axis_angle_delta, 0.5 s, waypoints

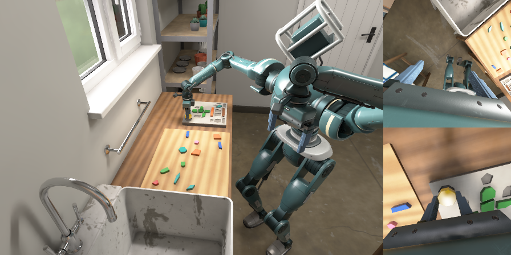R 332 -575 62, -1 0 -100, -58 -82 1, 41. L 381 239 451, 0 0 -100, 0 -100 0, 110. Base. Camera 867 614 887, -35 -74 -58, -90 44 -3

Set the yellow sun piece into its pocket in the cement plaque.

right position: 0.0 0.0 -1.6; rotation: -0.15 -0.99 -0.02 0.1; gripper: 3.2
left position: 0.1 0.0 0.0
base: 0.0 0.0 0.0
